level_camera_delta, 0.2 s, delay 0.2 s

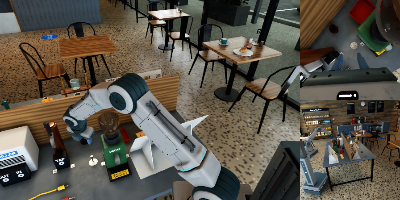R -331 732 684, -8 96 28, 95 16 -28, 44. Base. Camera 949, 0 58 81, 100 1 0

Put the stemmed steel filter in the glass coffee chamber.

R498586525493501486500 B500500500
